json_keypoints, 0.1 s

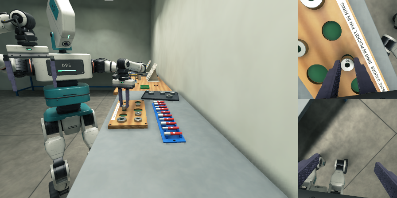R 420 -160 226, 0 0 -100, 0 -100 0, 128. L 397 266 53, 0 0 -100, -77 -64 0, 30. Base. Camera 1215 -134 367, -78 56 -29, 58 81 2
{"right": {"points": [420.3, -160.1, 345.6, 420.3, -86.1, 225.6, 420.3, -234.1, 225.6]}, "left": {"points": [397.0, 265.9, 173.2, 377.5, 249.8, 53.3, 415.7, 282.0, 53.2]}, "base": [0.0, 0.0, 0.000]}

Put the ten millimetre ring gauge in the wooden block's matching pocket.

{"right": {"points": [420.4, -160.1, 345.5, 420.4, -86.1, 225.5, 420.5, -234.1, 225.5]}, "left": {"points": [396.7, 265.7, 170.2, 380.8, 252.5, 50.2, 412.5, 279.2, 50.2]}}
